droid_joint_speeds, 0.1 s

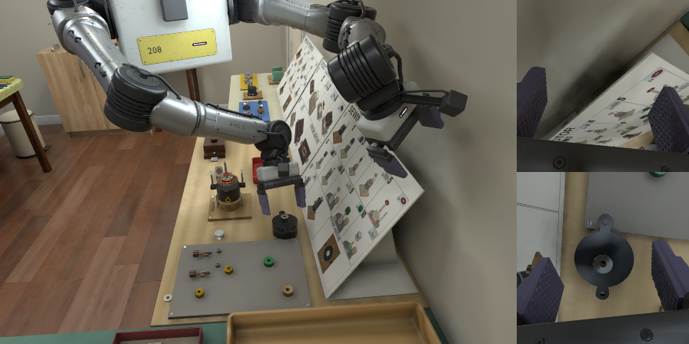R joints 74 -9 -118 82 47 -74 -68, 464 128 882, 49 -7 -87, -7 -100 4, 82. L joints 83 18 -82 56 46 -107 -139, 702 253 1131, 11 60 -79, 21 -79 -57, 94. Torso joints 522. Base. Camera 1088 -167 1415, -79 30 -53, 38 92 -5

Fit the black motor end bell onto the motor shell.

[-0.09, -0.03, -0.05, -0.11, -0.06, 0.06, 0.00, 0.13, 0.00, 0.01, 0.00, 0.01, 0.00, 0.00, 0.01, 0.00, 0.000, 0.000, 0.000, 0.00]
